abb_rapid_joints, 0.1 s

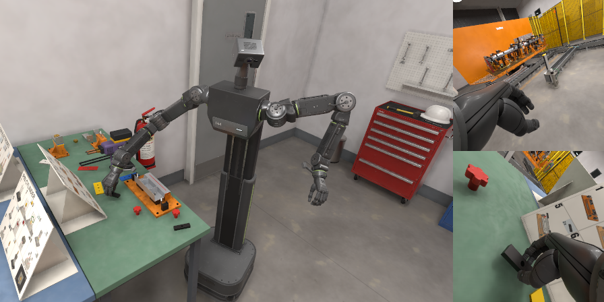R joints 6 51 -21 69 58 -29 -21, 475 -483 37, 3 -17 -98, 98 19 0, 18, tips 13 23 104, 20 54 105, 5 53 105, -8 34 51, -18 33 45. L joints 50 126 -125 129 108 35 1, 189 480 223, 37 -16 -91, -76 -61 -20, 18, tips 12 -24 105, 17 -55 105, 3 -54 105, -10 -55 102, -23 -56 92. Torso joints 933. Base. Camera 1304 507 1009, -80 -35 -49, -44 89 10
T_ROB_R: MoveAbsJ [6.0,50.6,-21.1,68.7,58.3,-28.7,-21.0], vmax, fine, tool0;
T_ROB_R: g_MoveTo 17.5;
T_ROB_R: Set_thumb [12.8,23.3,104.2];
T_ROB_R: Set_index [19.7,53.5,105.5];
T_ROB_R: Set_middle [5.3,53.3,105.3];
T_ROB_R: Set_ring [-8.0,34.0,50.5];
T_ROB_R: Set_little [-17.5,33.2,45.4];
T_ROB_L: MoveAbsJ [50.4,126.1,-125.3,129.1,108.2,34.9,0.6], vmax, fine, tool0;
T_ROB_L: g_MoveTo 17.9;
T_ROB_L: Set_thumb [12.2,-24.0,104.6];
T_ROB_L: Set_index [17.5,-54.8,105.2];
T_ROB_L: Set_middle [3.0,-54.4,105.1];
T_ROB_L: Set_ring [-10.5,-55.0,102.0];
T_ROB_L: Set_little [-22.8,-56.2,92.0];
Set_torso [933.2];
Set_base [0.0,0.0,0.0];

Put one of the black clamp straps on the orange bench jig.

T_ROB_R: MoveAbsJ [3.5,53.9,-18.9,75.1,56.3,-31.7,-15.8], vmax, fine, tool0;
T_ROB_R: g_MoveTo 2.6;
T_ROB_R: Set_thumb [13.7,35.8,100.7];
T_ROB_R: Set_index [18.7,46.5,103.4];
T_ROB_R: Set_middle [5.0,47.3,103.2];
T_ROB_R: Set_ring [-8.0,34.1,49.0];
T_ROB_R: Set_little [-17.3,33.6,44.0];
T_ROB_L: MoveAbsJ [50.5,126.1,-125.3,129.1,108.1,34.9,0.6], vmax, fine, tool0;
T_ROB_L: g_MoveTo 18.4;
T_ROB_L: Set_thumb [12.2,-24.1,104.6];
T_ROB_L: Set_index [17.4,-54.9,105.8];
T_ROB_L: Set_ring [-10.4,-55.3,102.0];
T_ROB_L: Set_little [-22.8,-56.3,92.1];
Set_base [0.0,-0.2,0.0];
